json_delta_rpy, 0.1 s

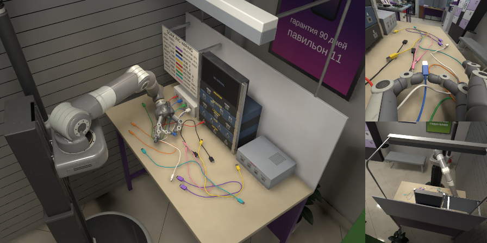R 534 216 53, 7 -90 -42, -99 -12 10, 8, tips 0 -18 158, 30 95 176, 0 13 160, -30 99 175. Camera 146 -994 1338, 25 68 -69, 94 -35 0

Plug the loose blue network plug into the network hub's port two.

{"arm": {"position": {"x": 3.4, "y": -0.9, "z": 4.1}, "rotation": {"roll": -2.4, "pitch": -0.9, "yaw": 3.1}, "grip": 0.00, "thumb": {"thumb_x": 0.0, "thumb_y": -1.0, "thumb_z": 1.0}, "index": {"index_x": 0.0, "index_y": -1.1, "index_z": 0.5}, "middle": {"middle_x": 0.0, "middle_y": 1.9, "middle_z": 1.0}, "ring": {"ring_x": 0.0, "ring_y": -1.0, "ring_z": 0.5}}}
